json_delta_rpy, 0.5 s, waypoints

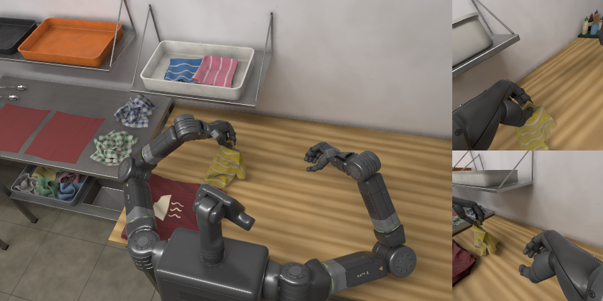R 480 -208 248, -9 61 -79, 97 23 7, 23, tips 15 28 124, 21 65 125, 4 66 125, -12 66 122, -28 68 109. L 524 79 227, -1 -30 -95, -95 31 -8, 0, tips 16 -44 122, 21 -58 125, 4 -57 125, -13 -53 122, -28 -55 109. Base. Camera -302 -249 1293, 58 24 -78, 27 -96 -10

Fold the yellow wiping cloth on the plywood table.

{"right": {"position": {"x": -0.1, "y": -0.5, "z": 0.0}, "thumb": {"thumb_x": -0.7, "thumb_y": -0.3, "thumb_z": 0.1}, "index": {"index_x": 0.0, "index_y": -0.1, "index_z": 0.0}, "middle": {"middle_x": 0.0, "middle_y": 0.3, "middle_z": 0.0}, "ring": {"ring_x": 0.2, "ring_y": 0.1, "ring_z": 0.0}, "little": {"little_x": 0.1, "little_y": 0.1, "little_z": 0.0}}, "left": {"position": {"x": -11.1, "y": -54.5, "z": 54.8}, "rotation": {"roll": -12.3, "pitch": 5.9, "yaw": 4.8}, "thumb": {"thumb_x": 1.5, "thumb_y": -13.2, "thumb_z": -6.1}, "index": {"index_x": -0.6, "index_y": 10.8, "index_z": -4.4}, "middle": {"middle_x": 0.3, "middle_y": 4.5, "middle_z": -1.9}, "ring": {"ring_x": 0.0, "ring_y": 0.1, "ring_z": 0.0}}, "base": {"forward": 0.1, "left": 0.1, "turn_left": 0.0}}
